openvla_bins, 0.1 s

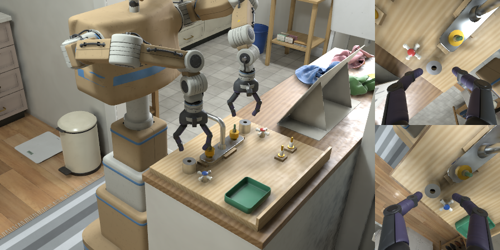R 19 74 1494, 0 85 52, 100 -4 7, 62, tips 0 -40 146, 0 39 147. L 217 -47 1692, 0 86 52, -100 4 -7, 61, tips 0 39 146, 0 -38 147. Base. Camera 960, 0 -85 -52

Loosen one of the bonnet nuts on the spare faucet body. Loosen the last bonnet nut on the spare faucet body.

140 122 136 128 128 128 126 128 129 128 128 128 128 120 134 116 128 128 128 124 128 128 128 128 128 128 128 128 128
